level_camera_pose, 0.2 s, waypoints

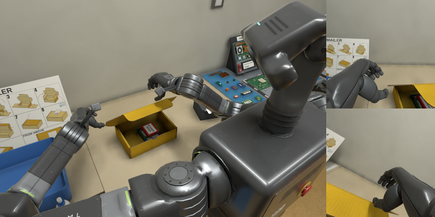R -25 535 731, -35 89 30, -42 -44 80, 40, tips 15 19 124, 21 74 125, 4 74 125, -12 75 122, -27 77 109. L -233 575 604, 37 73 57, 70 19 -69, 40, tips 15 -20 124, 21 -74 125, 4 -74 125, -12 -75 121, -27 -77 109. Base. Camera 1566, 2 65 76, 100 -2 0
R494634433465589530458456580040t500500500i500500500m500500500r500500500l500500500 L442644401537573557570519431040t500500500i500500500m500500500r500500500l500500500 B500500500

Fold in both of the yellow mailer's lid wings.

R503635439455587519463462585040i500501500l499500500 L442644402536572559573518434040
